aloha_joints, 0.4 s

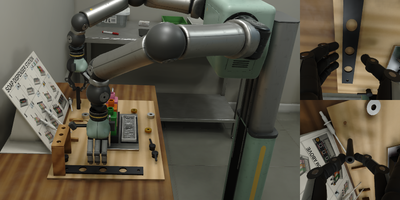R joints 99 17 -125 61 -64 23 -33, 666 -198 117, 0 0 -100, -98 18 0, 14, tips 0 -17 145, 23 100 132, 0 15 146, -23 101 130. L joints 101 40 -128 97 -59 5 -126, 535 269 76, 0 0 -100, -3 -100 0, 44, tips 0 31 144, 23 -30 146, 0 -30 146, -23 -30 146. Torso joints 837. Base. Camera 455 1258 764, -8 -90 -43, -100 6 6
[1.771, 0.694, -2.226, 1.693, -1.029, 0.085, -2.194, 0.35, 0.000, 0.031, 0.144, 0.023, -0.030, 0.146, 0.000, -0.030, 0.146, -0.023, -0.030, 0.146, 1.719, 0.292, -2.185, 1.059, -1.119, 0.395, -0.578, 0.11, 0.000, -0.017, 0.145, 0.023, 0.100, 0.132, 0.000, 0.015, 0.146, -0.023, 0.101, 0.130, 0.837, 0.000, 0.000, 0.000]

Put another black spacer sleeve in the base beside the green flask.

[1.771, 0.694, -2.226, 1.694, -1.029, 0.085, -2.194, 0.37, 0.000, 0.033, 0.145, 0.023, -0.031, 0.147, 0.000, -0.031, 0.147, -0.023, -0.031, 0.147, 1.734, 0.297, -2.179, 1.071, -1.131, 0.397, -0.576, 0.00, 0.000, -0.005, 0.140, 0.023, 0.092, 0.138, 0.000, -0.003, 0.139, -0.023, 0.091, 0.138, 0.837, 0.000, 0.000, 0.000]
